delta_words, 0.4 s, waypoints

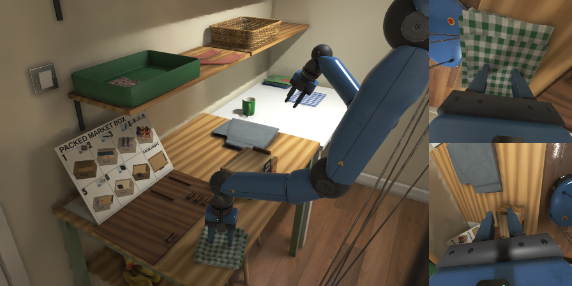R 318 519 1294, -35 91 20, 79 40 -47, 30. L 24 800 806, 0 100 0, -98 0 21, 50. Base. Camera 815, 0 48 88, 100 0 0

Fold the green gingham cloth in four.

R right 0 tipaway 0 L right 10 down 1 near 9 cw 10 B500500500
